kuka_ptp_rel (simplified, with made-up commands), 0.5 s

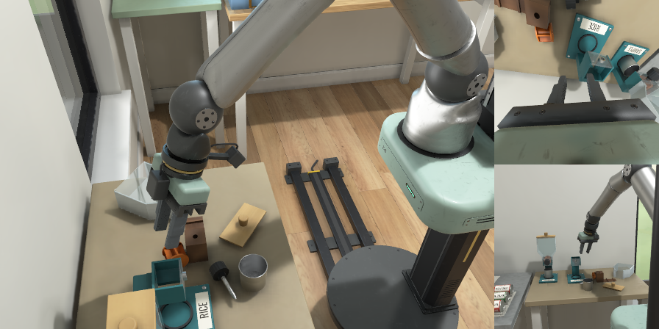R joints -17 35 3 91 4 33 -5, 643 227 177, 32 19 -93, -37 93 7, 36. Torso joints 524. Camera 589 720 752, -12 -73 -67, -98 17 -1

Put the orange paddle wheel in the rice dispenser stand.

PTP_REL {A1 18.49, A2 12.23, A3 18.17, A4 -12.46, A5 1.94, A6 17.65, A7 -39.60}
